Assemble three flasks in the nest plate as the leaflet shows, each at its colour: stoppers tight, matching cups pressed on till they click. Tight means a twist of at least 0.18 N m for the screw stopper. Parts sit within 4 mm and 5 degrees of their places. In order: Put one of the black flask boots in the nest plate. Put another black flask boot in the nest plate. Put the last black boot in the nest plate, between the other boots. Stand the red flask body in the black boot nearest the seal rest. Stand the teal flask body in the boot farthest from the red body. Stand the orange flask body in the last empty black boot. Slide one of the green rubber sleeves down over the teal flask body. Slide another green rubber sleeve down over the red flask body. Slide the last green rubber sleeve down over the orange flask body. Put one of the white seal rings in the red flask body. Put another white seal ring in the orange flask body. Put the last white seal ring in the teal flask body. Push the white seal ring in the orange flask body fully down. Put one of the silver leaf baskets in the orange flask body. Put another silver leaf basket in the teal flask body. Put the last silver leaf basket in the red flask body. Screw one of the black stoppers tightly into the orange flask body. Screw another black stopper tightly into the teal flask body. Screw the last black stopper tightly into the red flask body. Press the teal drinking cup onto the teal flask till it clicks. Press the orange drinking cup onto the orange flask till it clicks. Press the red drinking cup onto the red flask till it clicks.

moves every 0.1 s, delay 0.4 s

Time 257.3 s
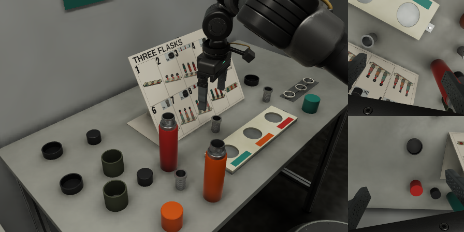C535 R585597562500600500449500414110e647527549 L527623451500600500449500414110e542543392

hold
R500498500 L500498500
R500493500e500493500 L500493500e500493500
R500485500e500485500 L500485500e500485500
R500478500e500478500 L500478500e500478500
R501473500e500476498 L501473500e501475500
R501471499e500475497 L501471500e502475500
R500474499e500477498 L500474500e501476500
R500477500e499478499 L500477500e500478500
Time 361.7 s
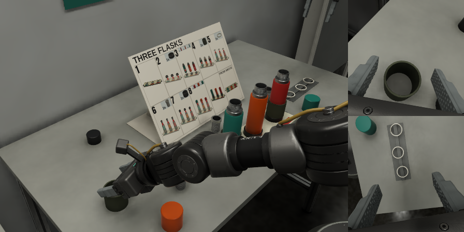C535 R632605559483596480425500566074e704532585 L462654400431562537548500588078e560582352

hold
hold
L501499500500500500460
L500499500500500500460
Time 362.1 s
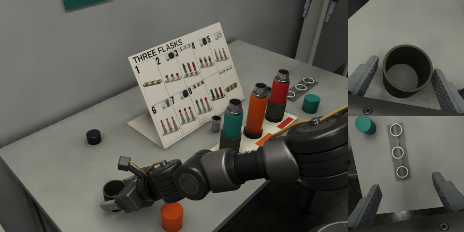C535 R632605559483596480425500566074e704532585 L462665401431562538548500588078e561590358

L500500500500500500460
L500500500500500500460
L500500500500500500472
hold
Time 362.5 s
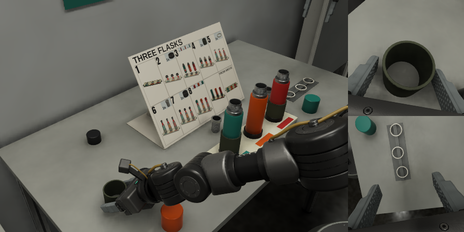C535 R632605559483596480425500566074e704532585 L462665400431562538548500588069e561589358

hold
L500501500500500500497
hold
hold
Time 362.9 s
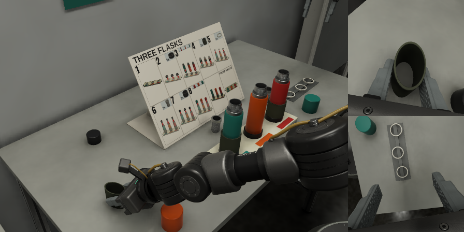C535 R632605559483596480425500566074e704532585 L462665400431562538548500588035e561590358

hold
L507487505
L515474511
L525463518501501500500
L534464524
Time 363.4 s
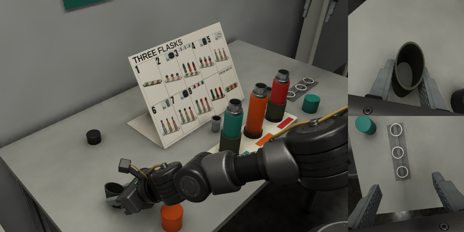C535 R632605559483596480425500566074e704532585 L462665400431562538548500588034e561590358

L540464528500502500500
L541467530500502500500e503475480
L541468530500503500500e501477487
L541469530
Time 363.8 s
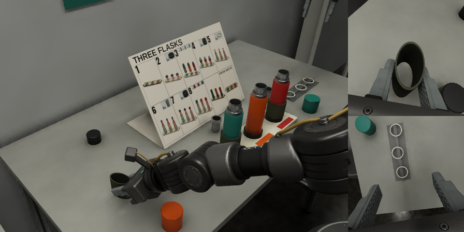C535 R632605559483596480425500566074e704532585 L469656405432562538549500587034e562579346

L542468530500502499500
L542468530500502499500
L541467530
L541468531500502500500
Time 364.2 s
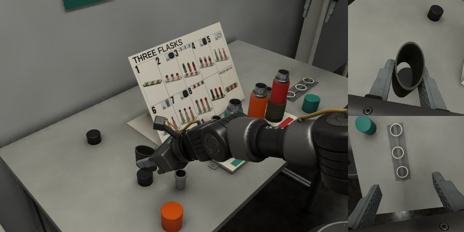C535 R632605559483596480425500566074e704532585 L487641418432562540551500586034e562570340

L541468531500502500500
L541469530500502499500e492478520
L542468531500502499500e491474527
L543471531500502500500e490474533
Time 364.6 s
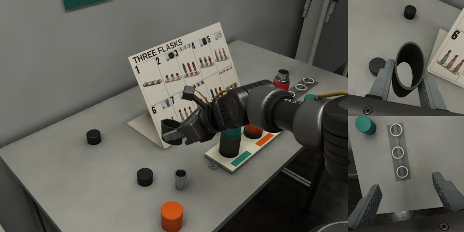C535 R632605559483596480425500566074e704532585 L504628430433562542553500585034e562564341

L545477533500502500500e490477541
L546484534500502500500e490477551
L548491535500502500500e492478561
L548496535499502500500e497474568
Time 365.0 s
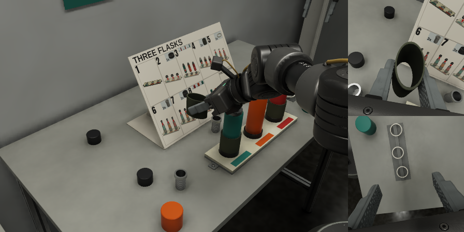C535 R632605559483596480425500566074e704532585 L518618440435562543555500583034e558556350

L550498536499502500500e504463580
L548498535499502500500e516450588
L543497531e525448583
L534498524500501500500e529457568
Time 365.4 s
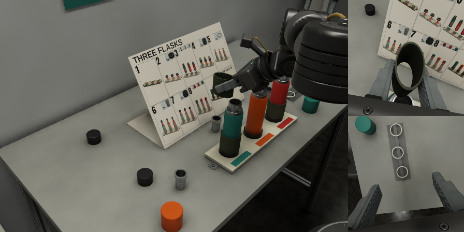C535 R632605559483596480425500566074e704532585 L537612453436562546558500582034e555547372

L519499512e520475539
L507500503
hold
hold
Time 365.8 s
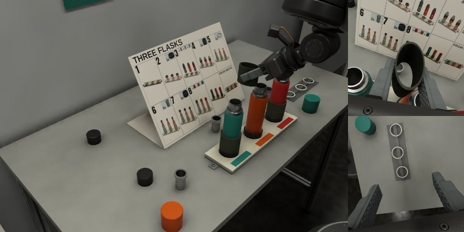C535 R632606559483596480425500566074e704532585 L555611466437562547560500580034e564529403

hold
hold
hold
hold
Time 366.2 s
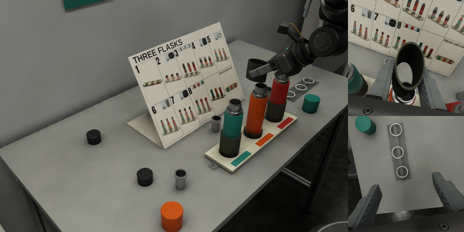C535 R632605559483596480425500566074e704531585 L558611468438562548560500580034e566526407

hold
L506502500e506496510
L511504500e512492520
L513505501e514491524
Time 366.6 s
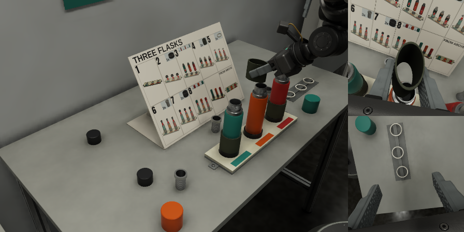C535 R632605559483596480425500566074e704531585 L558611468438562548560500580034e566526407

L510505500e511493519
L506507499
L503507499500500500512
L501507499
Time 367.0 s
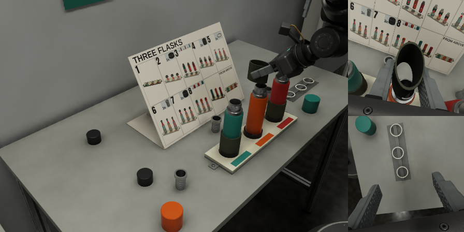C535 R632605559483596480425500566074e704532585 L561612468438562548561500580034e569524412

L500505500
L500506500
L501509500499500500504
L500512499
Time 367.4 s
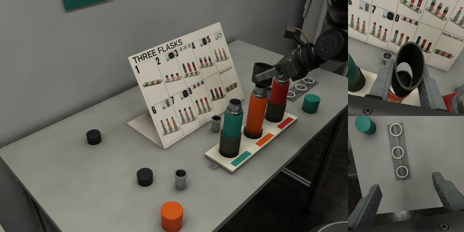C535 R632605559483596480425500566074e704532585 L563615468438562548561500580046e571525417

L499512500
L500514500
L501516500
L502519500
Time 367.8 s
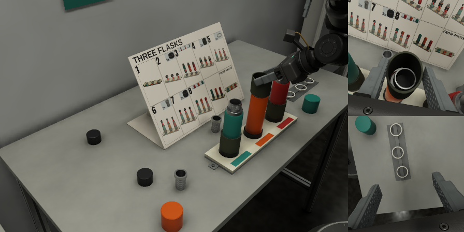C535 R632605559483596480425500566074e704532585 L563618468437562547561500580053e570528418

L501524500500500498497
L500533500
L498535500e492529500
L499537498
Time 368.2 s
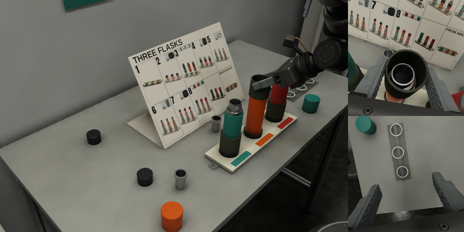C535 R633605559482596480425500566074e704532585 L563620468436560548561502580057e571531421

L500537499500500499509
L501537499e488544490
L500537500e484550480
L500536499e485552472
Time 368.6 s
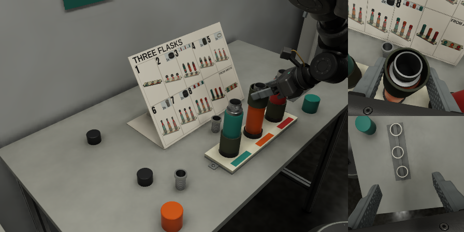C535 R632606559483596480425500566074e704532585 L563632468437562548561500580058e568542422

L499533499e488545470
L500525499500500500509e494529481
L501516500
L502509500
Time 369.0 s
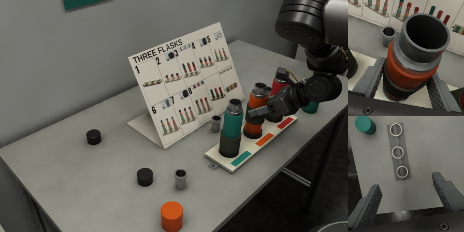C535 R632605559483596480425500566074e704532585 L563649468438562547560500580059e563561416

L501505500
hold
hold
hold
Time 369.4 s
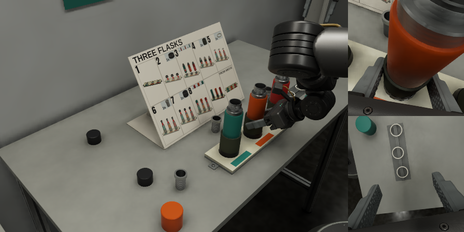C535 R632605559483596480425500566074e704532585 L563656468437562547560500580059e562569411

L500500500500500500500
hold
hold
hold
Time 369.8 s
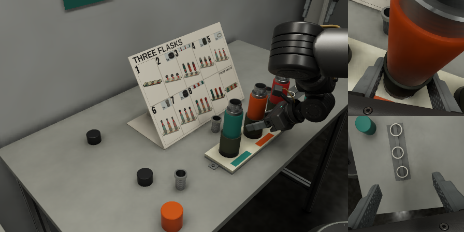C535 R632605559483596480425500566074e704532585 L563657468437562547560500580059e562569411

hold
hold
hold
hold
L500500500500500500515
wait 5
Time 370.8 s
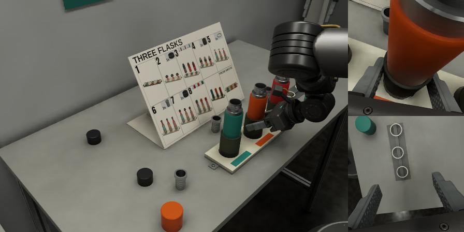C535 R632605559483596480425500566074e704532585 L563657468437562547560500580067e562569411

R503514498502499499460 L500484500
R506529496504499497460 L500466500e498489499
R509543494505499496460 L500450500e502466512
R510548494505499496460e485521505 L500443501e512438525
R512553494505498496460 L500437502e518415527
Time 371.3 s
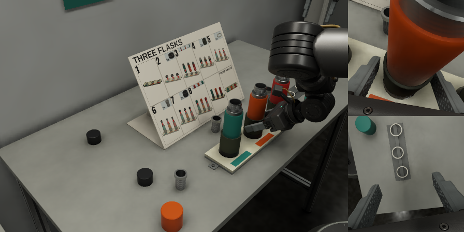C535 R632607559483597481425500566074e704532585 L563655468437562547560500580074e562569411

R513553494506499496500 L499438500e520415515
R512551493506499496500e478527503 L496439496499499499500e514426490
R511552492506499495500e476531502 L492444489498500498500
R510552491506498495500 L482459475496500495500
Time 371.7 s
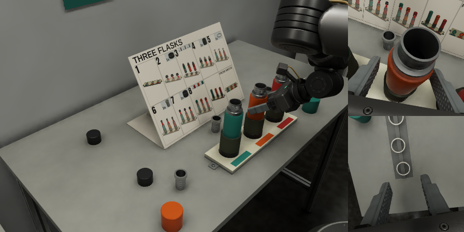C535 R636626556489599487423500564033e698539587 L563634468438562548561499579074e564548417

R509550492506498496500e476532499 L473474461494500492500e477490407
R509544493505499496500e480533498 L469488450493500490500
R507534495504500497500e485525499 L471494445493500489500
R504518497e490510498 L477496444492500489500
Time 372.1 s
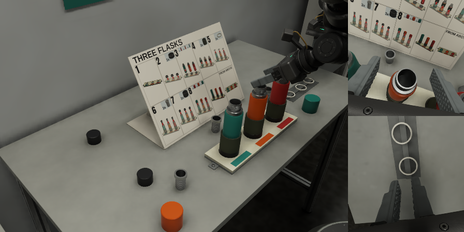C535 R641649554497600496422500562017e688550588 L559611462440566545560500580074e566524406

Re497503499 L482496442492500489500
R501500501 L488496441492500489500
L492496438491500488500
R500500500 L499496437491500488500
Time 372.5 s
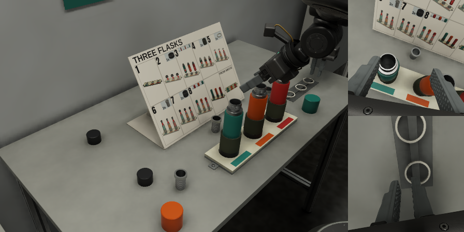C535 R643661552501600501422500562017e681560587 L548609443449577538560500580074e561526367

L504496437491500489500
L510497438491500489500e523501453
L514497440492500489500e526497458
L516497447493500491500
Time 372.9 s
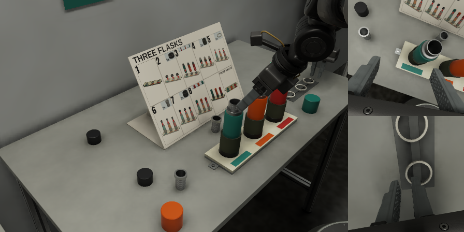C535 R643661552500600501422500562017e681560587 L545607419462588529560500580074e567528341

L515497458494500493500
L509499476
L503500491497499498500
hold
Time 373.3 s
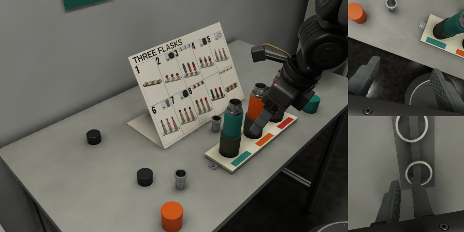C535 R644661552500600501422500562017e681560587 L550606395475595520561499579074e577529323

hold
hold
R500507500500499500500
R499515501
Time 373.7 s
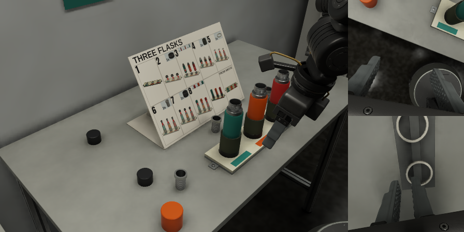C535 R644661552500600501422500562017e681560587 L552605389479596516560500580074e579529319

R499519502
R499515502
R500508501
hold
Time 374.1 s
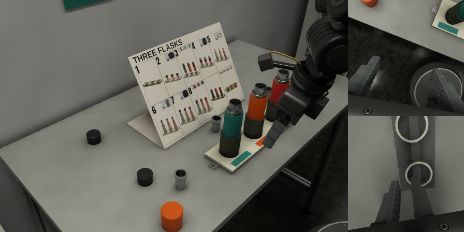C535 R643665552500600501421500561017e681562586 L552605389479596516560500580074e579529320

R500500499
R500500499499500500489
hold
hold
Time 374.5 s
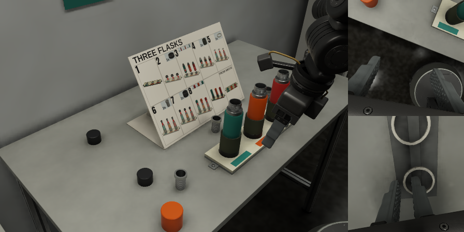C535 R643668553500600501421500561017e680564586 L552605389479596516560500580074e579529320

hold
hold
R500500500500500500497
hold
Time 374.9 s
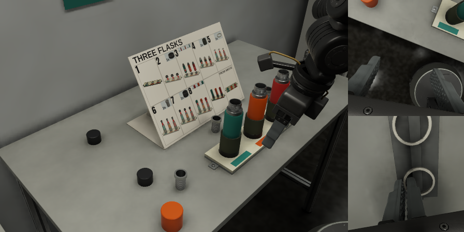C535 R643668552501600500421501561005e680564586 L552605389479596516560500580074e579529320

hold
R495486493500500500508
R488472485
R478463474501500501500
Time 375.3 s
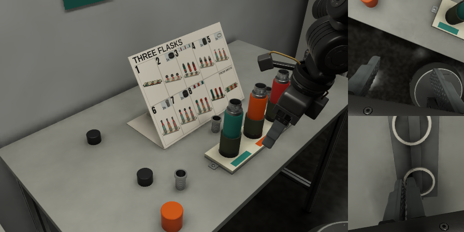C535 R643668552501600500421501561004e680564586 L552605389479596516560500580074e579529320

R473465465
R469465460e450475479
R468467459
R468467460
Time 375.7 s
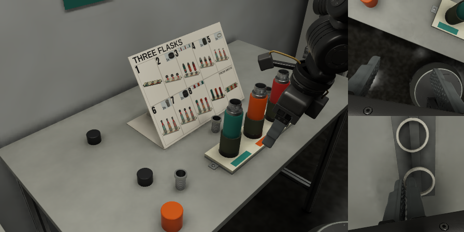C535 R637658545499600500421499562005e676560585 L552605389479596516560500580074e579529320

R469468460500500500500
R469467460
R469468460e463473466
R469468459e466469463
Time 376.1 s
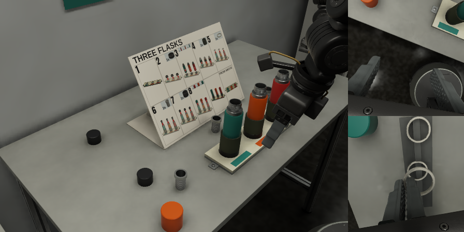C535 R626646531500600501421499562005e656550576 L552605389479596516560500580074e579529320

R468467459500500501500e469463458
R468467460e473466457
R468468460e476471458
R468473458
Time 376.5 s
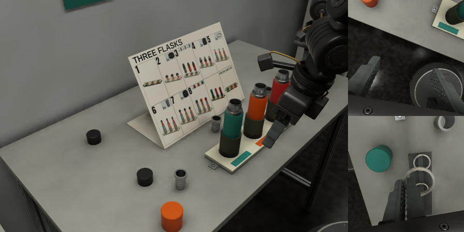C535 R614633515499600501421499562005e641539563 L552605389479596516560500580074e579529320

R467478457500500501500
R469485461
R474491468
R485497482
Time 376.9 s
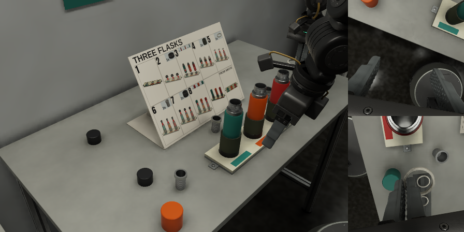C535 R599619497499600501421498562005e631527546 L552605389479596516560500580074e579529320

R495499493
hold
hold
hold
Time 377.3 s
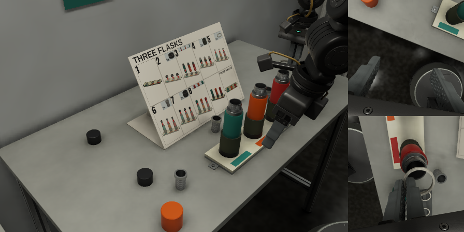C535 R590616485498600502421498562005e624525533 L552606389479596516560500580074e579529320

R500509499
R500517499
R501516500
R500509501
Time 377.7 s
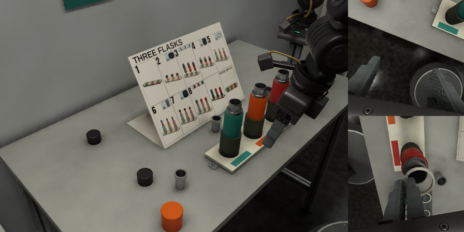C535 R591616486498600501421498562005e624525533 L552605389479596516560500580074e579529320

R500504501
hold
hold
hold
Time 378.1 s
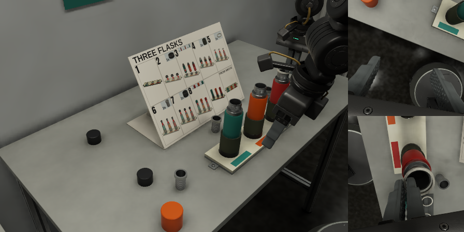C535 R591621486498600501421498562005e622529533 L552605389479596516560500580074e579529320

R500500501500500500510
R500500501500500500507
hold
hold
hold
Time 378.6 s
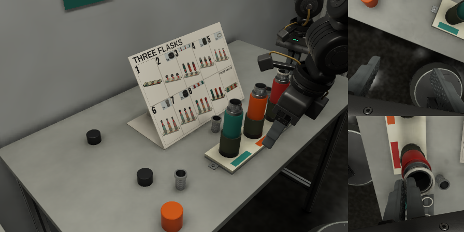C535 R590622486498600501421498562005e622529533 L552605389479596516560500580074e579529320

hold
R507491509
R513484520
R521492532
R525509538500500499505e520502534
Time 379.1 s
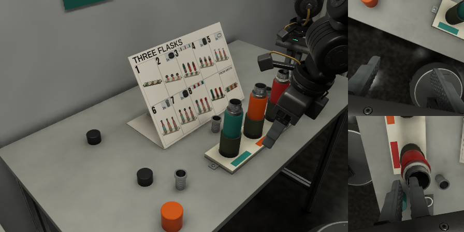C535 R590622486498600501421498562012e622529533 L552605389479596516560500580074e579529320

R525526538
R521536534
R519543530
R518545529
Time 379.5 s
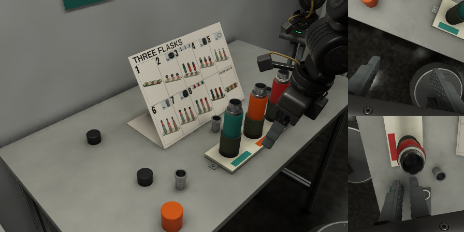C535 R596619494498600501421497562012e629527543 L552605389479596516560500580074e579529320

R518544528
R519543528499500499500
R519543528
R517543528e516529520
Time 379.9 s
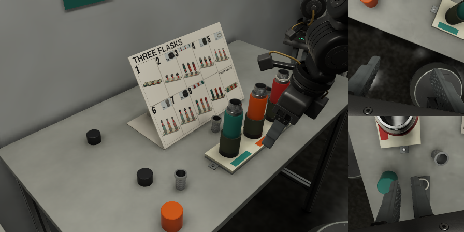C535 R605633508499600501421498562017e634538555 L552605389479596516560500580074e579529320

R515538524
R512529519
R507516510
R503506504
